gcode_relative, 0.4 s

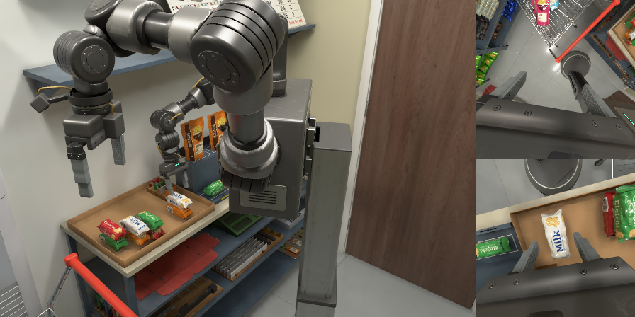R 456 -305 982, -18 10 -98, 46 89 0, 69. L 296 447 1474, 0 0 -100, 0 -100 0, 110. Base. Camera -71 1017 1822, 19 -87 -45, -98 -21 0

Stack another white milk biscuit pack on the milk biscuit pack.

T1 G91 G1 X0.6 Y-0.4 Z-40.7 A0.0 B0.0 C0.4 S68.6
